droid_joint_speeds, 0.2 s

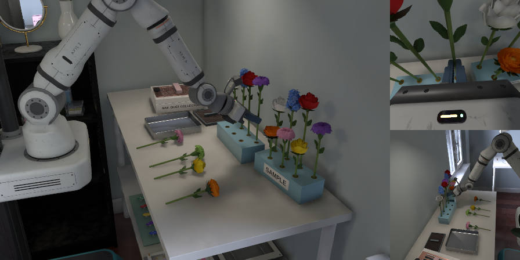R joints 12 34 115 -25 -30 15, 720 -89 150, 86 4 -51, 4 -100 -1, 4. Torso joints 466. Camera 207 -1132 660, 25 87 -43, 96 -28 -1

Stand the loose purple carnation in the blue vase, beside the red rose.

[0.01, 0.03, -0.01, 0.00, -0.02, -0.01, 1.00, 0.000]
